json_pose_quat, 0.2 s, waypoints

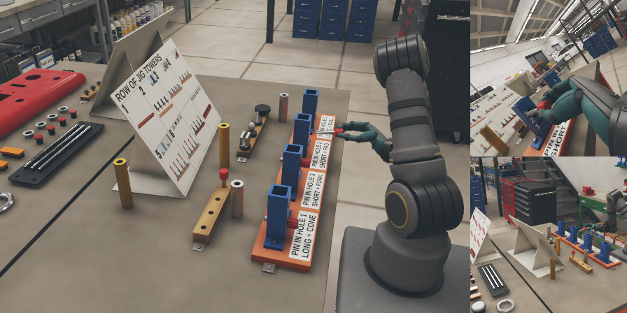R 211 -339 992, 99 12 -4, 12 -99 10, 14, tips 12 25 104, 17 51 105, 3 53 105. Base. Camera 220 636 1521, 23 -81 -54, -96 -27 0
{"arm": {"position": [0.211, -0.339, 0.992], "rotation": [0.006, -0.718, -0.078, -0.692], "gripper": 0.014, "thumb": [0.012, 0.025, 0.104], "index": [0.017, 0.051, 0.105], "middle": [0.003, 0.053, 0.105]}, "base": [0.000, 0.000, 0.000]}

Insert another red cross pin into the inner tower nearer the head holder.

{"arm": {"position": [0.215, -0.347, 0.967], "rotation": [0.005, -0.710, -0.012, -0.704], "gripper": 0.000, "thumb": [0.014, 0.042, 0.098], "index": [0.017, 0.040, 0.101], "middle": [0.004, 0.047, 0.103]}}
